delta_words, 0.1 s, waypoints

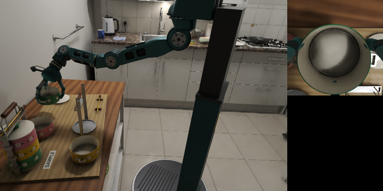R -496 515 931, -31 95 -4, 37 16 92, 116, tips 0 -69 153, 56 32 153, -56 32 153. Base. Camera 652, 2 48 88, 100 -5 0

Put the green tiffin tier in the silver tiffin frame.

R up 29 close 15t500514501i482484500m516485500 B500500500
